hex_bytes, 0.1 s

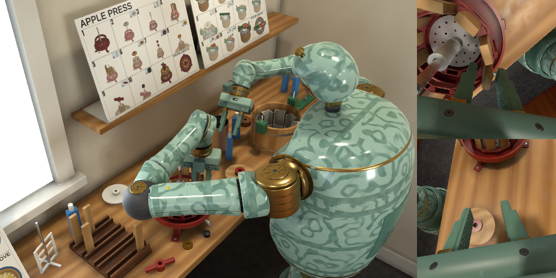R 72 873 1237, -27 75 -60, -91 -1 40, 41. L -16 902 1003, 0 100 -1, 99 0 -16, 28. Base. Camera 1057, 0 59 81, 100 -1 0

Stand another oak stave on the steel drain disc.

800800800800800800A1A8027FA753800800800BF1800800800
